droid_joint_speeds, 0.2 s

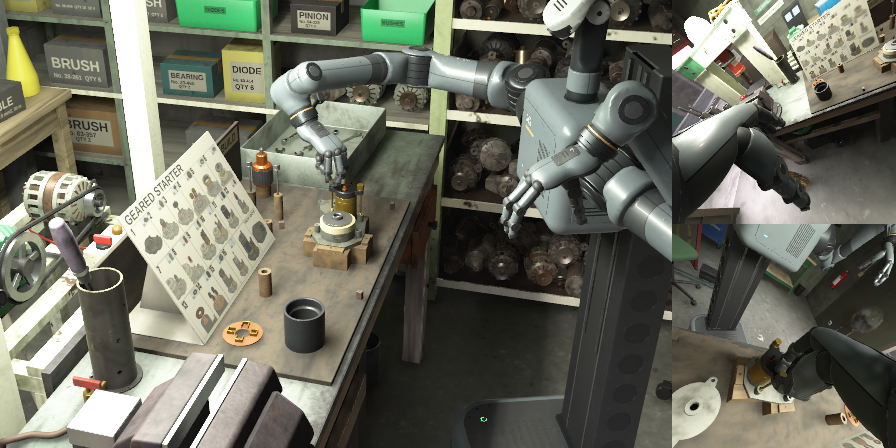R joints 72 59 -57 84 128 -98 -87, 546 -177 966, -2 4 -100, -66 75 4, 6, tips 17 38 124, 25 60 124, 6 61 124, -13 41 62. L joints -40 66 101 139 114 -107 23, 249 422 1176, 0 1 -100, -100 0 0, 96, tips 17 13 122, 29 -106 123, 6 -107 125, -18 -107 121. Torso joints 589. Base. Camera 676 1584 1848, -7 -87 -49, -100 8 -1

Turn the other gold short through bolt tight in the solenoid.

[-0.17, 0.35, 0.08, 0.41, 0.01, 0.63, 0.72, 1.00, 0.000, 0.006, -0.002, 0.000, -0.008, -0.001, 0.000, -0.005, -0.003, 0.000, 0.000, -0.008, 0.00, 0.00, 0.00, 0.00, 0.00, 0.00, 0.00, 0.00, 0.000, 0.000, 0.000, 0.000, 0.000, 0.000, 0.000, 0.000, 0.000, 0.000, 0.000, 0.000, 0.000, 0.000, 0.000, 0.00]
